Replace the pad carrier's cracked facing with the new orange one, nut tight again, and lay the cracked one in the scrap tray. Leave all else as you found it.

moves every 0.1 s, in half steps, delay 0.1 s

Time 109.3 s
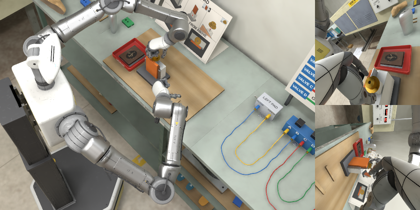C558 R517868501557561554435494576070t509492634i517609635m507547580r489544571e503872381 L502874555500600501600500508032t513482634i517416635m507453580r489456571e449803573

L494498499498390500500t501496500i500504500
L494498501498388500500t500499500i500501500e443504569
L494500503498388500500t500495500i500505500m500500499r500500499
L496500502496390500500t500501500i500500501m500501500r500501500
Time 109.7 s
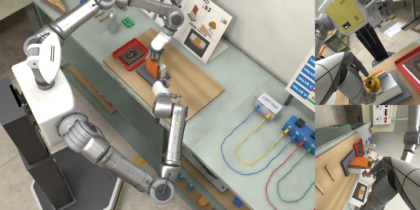C558 R517868501557561554435494576070t509492634i517609635m507547580r489544571e503872380 L502874556500600502555499584028t514480634i516419635m507453580r489456571e436804590

L496500500496392498500t500498500i500503500r500500501
L496498502496408498500t501496500i500505500r500500501
L494496499496448500500i500507500
Lt501496500i500505500m500499500
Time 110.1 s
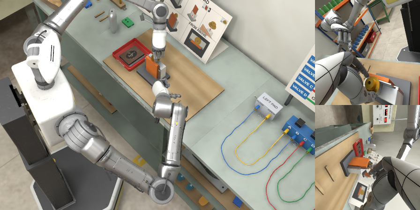C558 R516868501557561554435494576070t509492634i517609635m507547580r489544571e503872380 L501874556500600501488499599021t514476634i516423636m507454580r489457572e422801600

Lt501496500i500506500
Lt501496500i500506500
Lt501496500i500506500
L496498500500502498500t500498500i500504499
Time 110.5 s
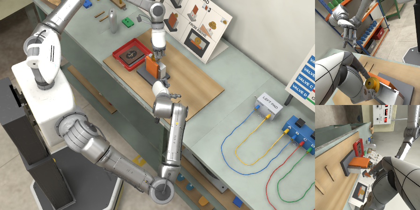C558 R517868501557561554435494576070t509492634i517609635m507547580r489544571e503872380 L502874556500600500486500599015t515473634i516429636m507453580r489457572e421801601

L496500502500528498500t501490497i502511496m500500498r500500498e528510484
L498500502500564500500t501481494i503519493m500500496r500500497
L500500500502586502500t502476492i505526490r500500497
L498498500502592500500t502476492i505527490m500500497r500500497
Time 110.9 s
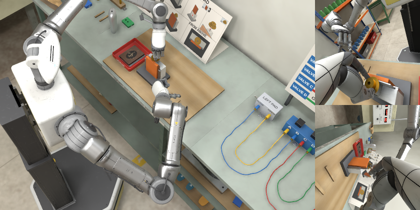C558 R516868501557561554435494576070t509492634i517609635m507547580r489544571e503872380 L502874556500600499516501599013t515470634i516430635m507453577r489457569e430804595

L496498500502596500500t502474491i505530488m500500497r500500497
L496498502502596500500t502471490i504533486m500500497r500500497
L498498502502596500500t503471489m500500497r500500497e565502426
L498498502504596500500t502471489i506532486m500500497r500499497
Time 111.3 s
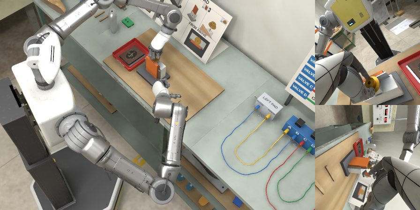C558 R516868501557561554435494576070t509492634i517609635m507547580r489544571e503872380 L501874556501600499576500565012t515469634i516430635m507452574r489457565e443806582

L498498502504596500500t502472489m500500497r500499497
L498498502504596500500t502472490m500500497r500499497
L498498502504598500500t502472490m500500497r500499498
L500498502502598500500t502472489m500499498r500499499
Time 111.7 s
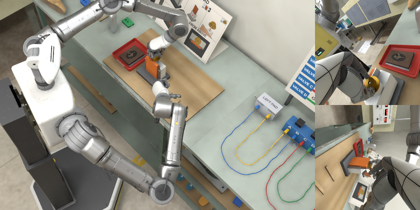C558 R516868501557561554435494576070t509492634i517609635m507547580r489544571e503872381 L501875555500600499600500500012t515469633i516430635m507452570r489455561e449802572

L500498502502600498500t502472489r500498499
L500498502502600498500t502472489e494450479
L500498502502570498500t502472490
L502498500502530498500t502472490
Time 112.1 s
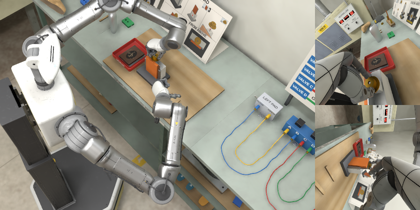C558 R516868501557561554435494576070t509492634i517609635m507547580r489544571e503873381 L501874556499600500576500435012t515469633i516430635m507452568r489453560e448793569

Lt502472490
Lt502472490
L502498500500502498500t502472490
L502498500500514498500t502472490
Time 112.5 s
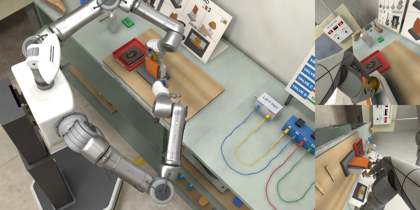C558 R516868501557561554435494576070t509492634i517609635m507547580r489544571e503872381 L501875556499600500572501431012t515469633i516430635m507452568r489453560e448792568

L500498500500530498500t502472490
L500498500500540498500t502472490
L500496500500542498500t501472490
L502498500500530498500t501472490
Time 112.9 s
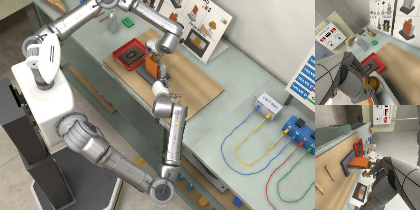C558 R516868501557561554435494576070t509492634i517609635m507547580r489544571e503872381 L501875556499600500558501419012t515469633i516430635m507452568r489453560e447790569

Lt501472490
Lt501472490
Lt501472490i506533486
Lt501472490
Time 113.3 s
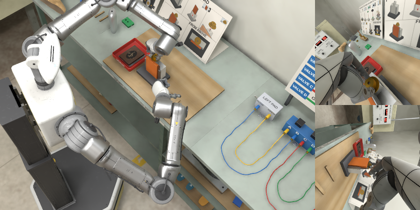C558 R516868501557561554435494576070t509492634i517609635m507547580r489544571e503872381 L501875556499600501547501412012t515469633i516430635m507452568r489453560e446788569

L500498498498514498500t501472490
L500498498498532498500t501472490
L498498498500542498500t501472490
L498496498500542498500t501473490
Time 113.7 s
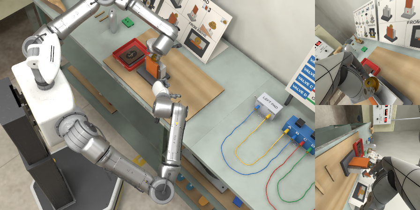C558 R517868501557561554435494576070t509492634i517609635m507547580r489544571e503872380 L501875556499600501530501405012t515469633i516430635m507452568r489453560e444786571

L496496498498530498500t501473490
Lt501473490
L498498498t500473490
L498498498500502500500t500473490
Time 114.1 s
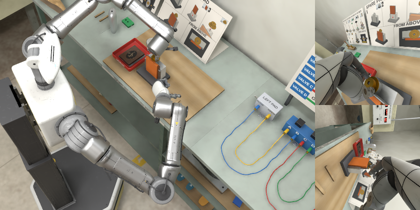C558 R517868501557561554435494576070t509492634i517609635m507547580r489544571e503872380 L501875556500600500518500402012t515469633i516430636m507452568r489453560e442785572

Lt500473490
Lt500477492i505529489
Lt500490498i502513497
L496498498498500498500t500501500i501500500
L496498498498498498500i500500499
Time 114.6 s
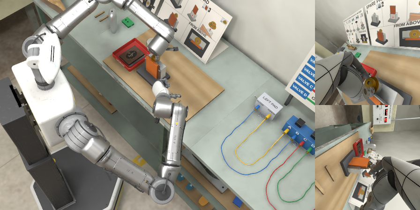C558 R517868501557561554435494576070t509492634i517609635m507547580r489544571e503872380 L501874556499600501519501402013t515469634i516428636m507452568r489453560e442785572

L498498500500498500500t500501500i500500499
L498490500t500501500
L498480500t500502500i501500500
L494466499500502498500t499506500i500496500m500501502r500501502
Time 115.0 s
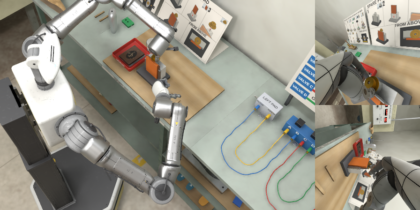C558 R517868501557561554435494576070t509492634i517609635m507547580r489544571e503872380 L501873555499600500520500402016t515470634i516426636m507451568r489453560e442784571

L486454499500504498500t499509500i501492500m500501506r500502506
L470446495500504500500t498510500i500490500m500502508r500503507
L457442492t498511500i500490500m499501508r500502507e467456505
L443442487t498511500i500491500m499500505r500501505
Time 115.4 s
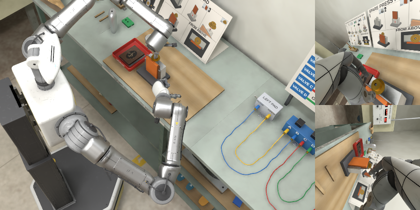C558 R516868501557561554435494576070t509492634i517609635m507547580r489544571e503872380 L498864554500600500518500402030t513481634i516416636m507454575r489456567e436776573

L435444486t498511500i500490500m500499503
L443454489t498510500i500490500
L459468492t498510500i500490500m500500501r500500501
L476482496t498510500i500490500
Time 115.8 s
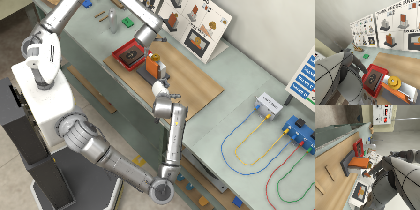C558 R516868501557561554435494576070t509492634i517609635m507547580r489544571e503872380 L487854552501600501518500402048t511493634i516405636m507453579r489457571e429769574

Lt498511500i500490500
L496498500t498510499i500490498
Li500494499
hold
